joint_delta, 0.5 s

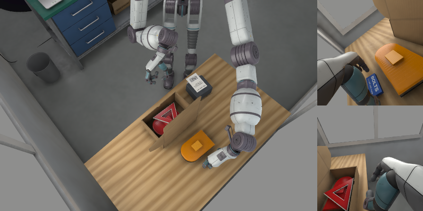R joints 26 12 -33 135 -28 -106 96, 568 -93 174, 52 26 -82, 45 -89 0, 17, tips 24 32 134, 25 84 136, 9 54 93. L joints 77 19 -37 35 70 -62 -55, 951 238 38, 0 1 -100, -65 76 0, 62, tips 22 -2 154, 22 -114 155, 9 -54 93. Torso joints 517. Base. Camera 1172 32 1287, -38 -9 -92, -11 99 -5

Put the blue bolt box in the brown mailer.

Rt500500500i500500500m500500500 L498493503481501510484500t500500500i500500500m499500500 B500500500
